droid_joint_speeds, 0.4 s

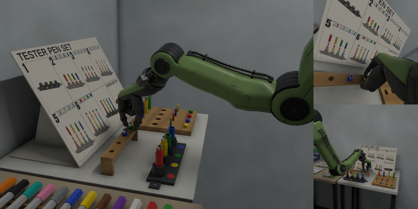R joints 15 15 92 -70 23, 575 -293 911, 4 -2 -100, 92 -38 5, 12, tips 15 27 124, 15 65 125, 7 43 75, -10 40 66. Torso joints 812. Camera 269 366 1208, 31 -90 -31, -94 -34 3

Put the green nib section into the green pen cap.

[-0.01, 0.00, 0.01, 0.00, 0.00, 0.98, 0.000, 0.018, 0.000, 0.002, -0.018, 0.000, 0.000, 0.000, 0.000, 0.000, 0.000, 0.000, 0.000]
